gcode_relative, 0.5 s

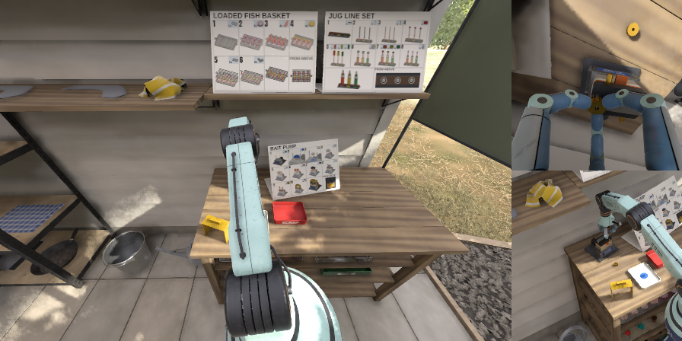R 36 -663 124, 0 0 -100, 99 -11 0, 19, tips 0 -17 132, 15 8 132, -15 9 132. Base. Head -90 38. Camera -26 124 718, 0 -79 -61, -100 0 0

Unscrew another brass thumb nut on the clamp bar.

G91 G1 X0.4 Y-0.3 Z0.1 A0.1 B0.0 C34.3 S24.0
M100 (thumb) 0.0 -9.0 2.8
M100 (index) 12.1 5.6 6.0
M100 (middle) -12.4 5.9 5.9
